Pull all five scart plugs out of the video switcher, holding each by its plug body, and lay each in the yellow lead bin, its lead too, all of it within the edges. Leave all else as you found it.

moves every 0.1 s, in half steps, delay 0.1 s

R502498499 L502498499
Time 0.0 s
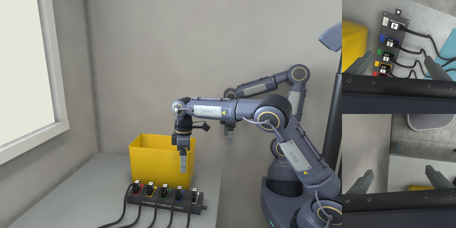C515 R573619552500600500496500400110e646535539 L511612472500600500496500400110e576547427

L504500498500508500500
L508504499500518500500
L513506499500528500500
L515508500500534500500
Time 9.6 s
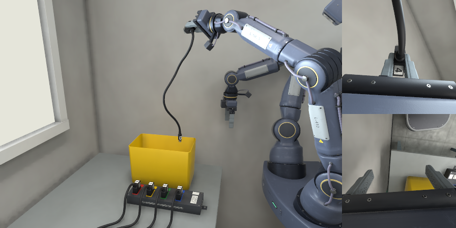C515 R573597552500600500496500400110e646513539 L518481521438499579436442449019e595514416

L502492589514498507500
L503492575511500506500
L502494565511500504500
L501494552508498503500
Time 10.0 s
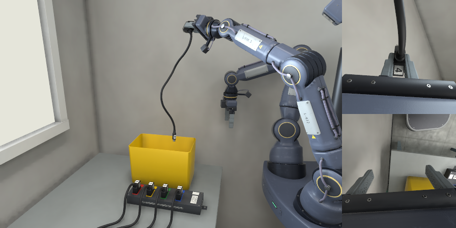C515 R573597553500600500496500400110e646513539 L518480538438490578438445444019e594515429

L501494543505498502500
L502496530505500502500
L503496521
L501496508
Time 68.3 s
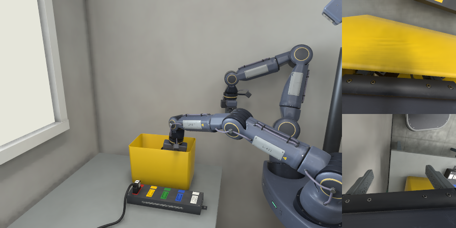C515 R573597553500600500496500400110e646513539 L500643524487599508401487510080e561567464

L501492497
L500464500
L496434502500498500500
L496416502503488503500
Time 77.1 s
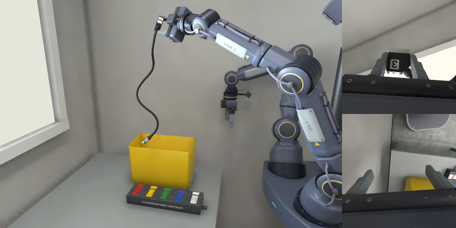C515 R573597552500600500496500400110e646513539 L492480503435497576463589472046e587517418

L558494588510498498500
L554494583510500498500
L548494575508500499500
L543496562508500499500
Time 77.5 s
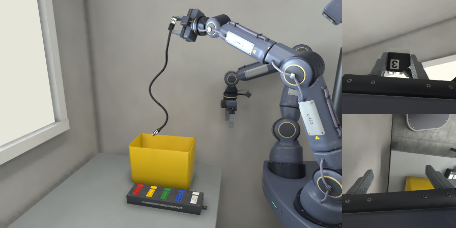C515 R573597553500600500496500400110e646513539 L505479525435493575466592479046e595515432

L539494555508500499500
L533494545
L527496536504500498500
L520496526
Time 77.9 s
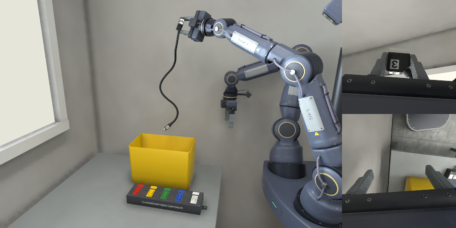C515 R573597553500600500496500400110e646513539 L512478537434490575467593483046e599516441

L515496515503500501500
L510496507
hold
hold
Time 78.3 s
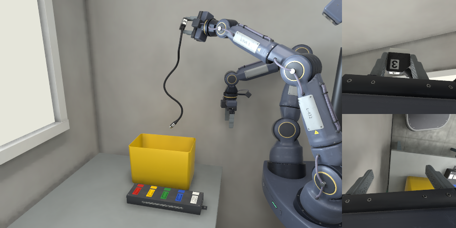C515 R573597553500600500496500400110e646513539 L515478541434489575467593485046e600517443

hold
hold
L505498496
L504498494
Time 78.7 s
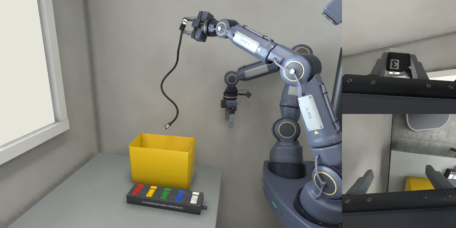C515 R573597553500600500496500400110e646513539 L515478541434489575467593485046e600516443

hold
hold
hold
hold
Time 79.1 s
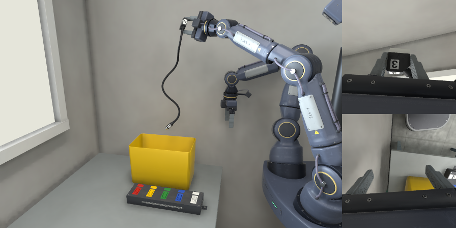C515 R573597553500600500496500400110e646513539 L515478541434489575467593485046e600516443

L499526503495500493500
L494556507488500488500
L487580515483500486500
L480596520480500485500
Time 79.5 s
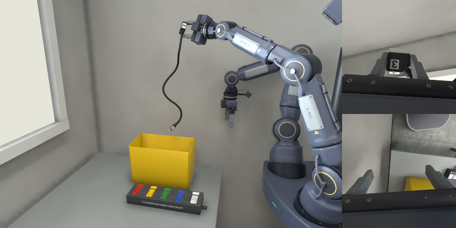C515 R573597553500600500496500400110e646513539 L513486542434498575473594479046e600517443

L477606523477498482500
L477602521477498482500
L473604518479500481500
L471608513479500481500
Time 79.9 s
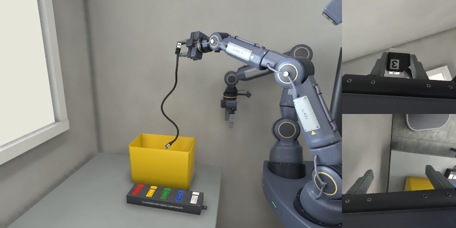C515 R573597553500600500496500400110e646513539 L508510548435519573486592463046e595521449

L470608507477498482500
L471606504477498482500
L473606499477500482500
L477604493477500482500
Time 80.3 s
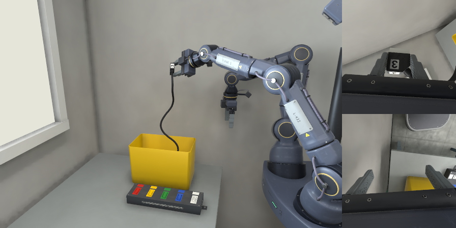C515 R573597553500600500496500400110e646513539 L501531550438538568497586449046e590526453

L489590490475504489500
L500572491473510499500
L509558490470514507500
L509550492470518511500
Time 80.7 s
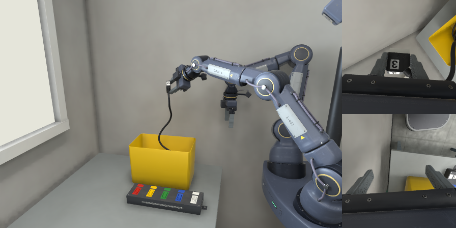C515 R573597553500600500496500400110e646513539 L498553549444557560500573432046e584531457

L510546489470520511500
L510544487472520510500
L509544485471522508500
L508544483471522508500
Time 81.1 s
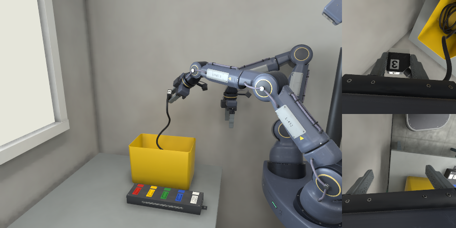C515 R573597553500600500496500400110e646513539 L500563547447565555483555419046e583532457

L505544481472522510500
L502544479471524508500
L502542479473524508500
L499542478475524507500
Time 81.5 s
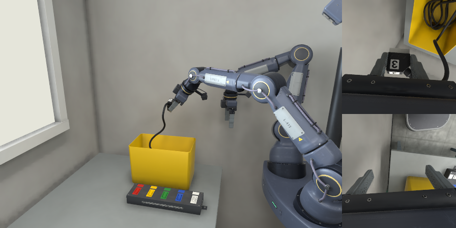C515 R573597553500600500496500400110e646513539 L500574543452573549465535413046e581533456

L498544477475524507500
L497544477474524505500
L497544477474526505500
L496542480476528504500
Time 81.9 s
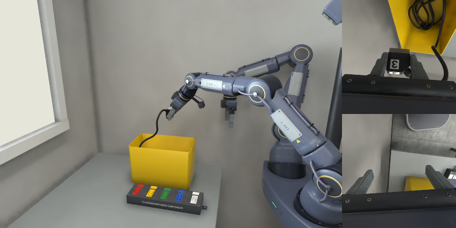C515 R573597553500600500496500400110e646513539 L499584539457580542447515417046e577536456

L494542481476528504500
L494544481476526504500
L495542485477526502500
L495540485476528500500
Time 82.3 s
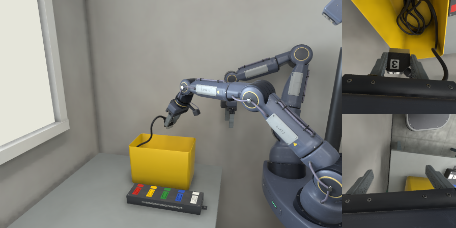C515 R573597553500600500496500400110e646513539 L497593536462585536432501426046e573540457

L494540485476528500500
L497544488478530501500
L500544489481530502500
L501544487481530502500
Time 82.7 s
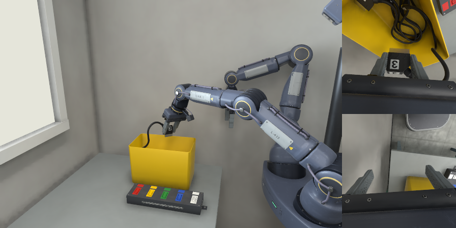C515 R573597553500600500496500400110e646513539 L496604533470591527416488447046e568550461

L501542488481532502500
L504544489482532499500
L507544486482532499500
L508542483483532501500
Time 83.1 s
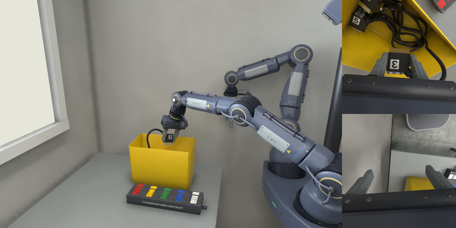C515 R573597553500600500496500400110e646513539 L496614531475595521406482471046e565556463

L510542483484534498500
L511544484483532496500
L510550483485530496500
L511554480487528495500
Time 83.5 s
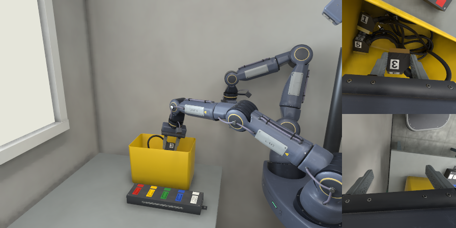C515 R573597553500600500496500400110e646513539 L497624528481597514402481498046e563561464

L513566479488518492500
L513574481490504491534
L512564488
L509544492497500499500
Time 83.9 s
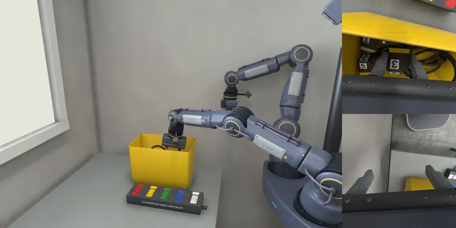C515 R573597553500600500496500400110e646513539 L499639524487599507401486510046e561567464

L506522493
L503506497
hold
hold
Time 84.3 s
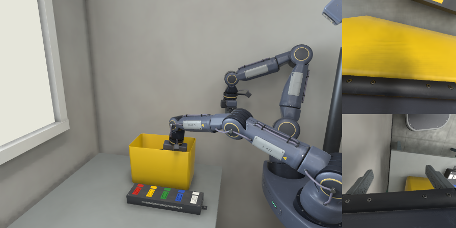C515 R573597553500600500496500400110e646513539 L500643524487599507401486510080e561567464

hold
hold
hold
hold
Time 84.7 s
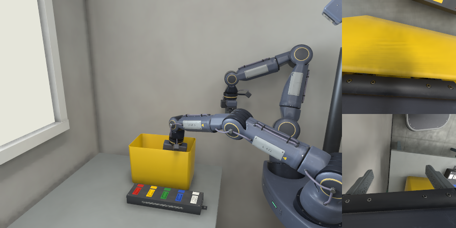C515 R573597553500600500496500400110e646513539 L500643524487599507401486510080e561568464

L502498499
hold
hold
hold
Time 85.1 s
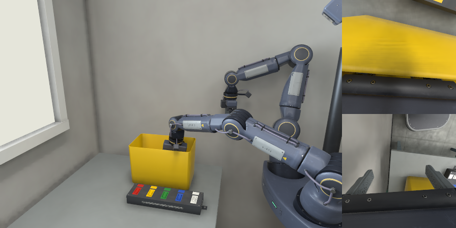C515 R573597553500600500496500400110e646513539 L500643524487599507401486510080e561568465

L500466500
L496432502503500501500
L495408504506500504500
L495396504508500508500
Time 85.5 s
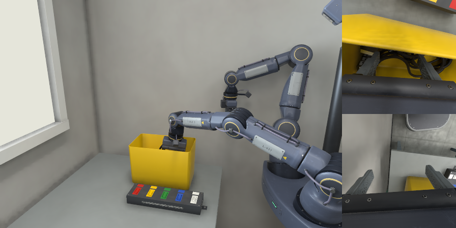C515 R573597553500600500496500400110e646513539 L499634524486599508402485509080e562563464

L500394500505500507500
L507394490503500503500
L518400470500500496500
L530412450494500492500
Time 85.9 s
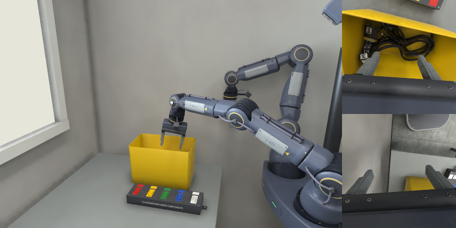C515 R573597553500600500496500400110e646513539 L499611524483598512402482509080e565553460

L547442429489500485500
L560470413485500480500
L562492407488500483500
L562506407493500490500
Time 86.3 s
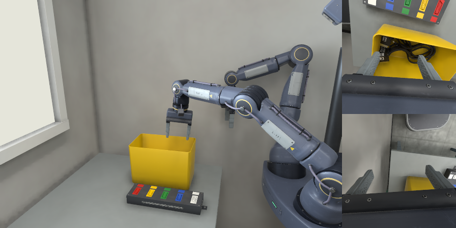C515 R573597553500600500496500400110e646513539 L509600508494600504401494510080e569538448

L562512407497500493500
L559512411498500495500
L549510424498500495500
L541508440e529470461
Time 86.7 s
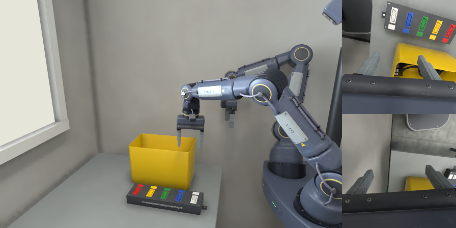C515 R573597552500600500496500400110e646513539 L522603489499600501401498510080e576525431

L524504465497500497500
hold
hold
hold
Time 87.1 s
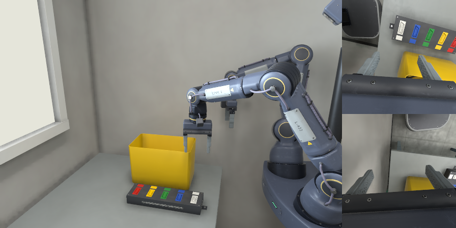C515 R573597553500600500496500400110e646513539 L526603483500600500401500510080e579523429

hold
hold
hold
hold
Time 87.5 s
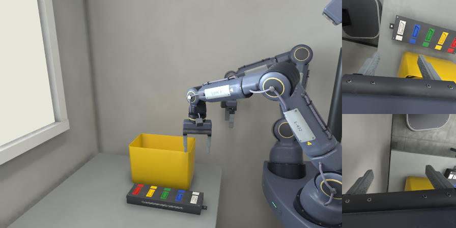C515 R573597553500600500496500400110e646513539 L525603483500600500401500510080e579523429

hold
hold
hold
hold
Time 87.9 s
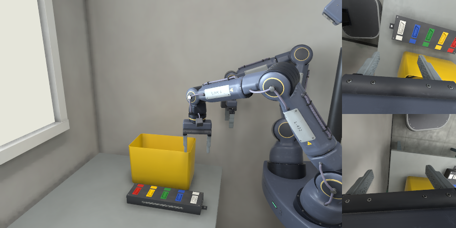C515 R573597553500600500496500400110e646513539 L525603483500600500401500510080e579523429

done
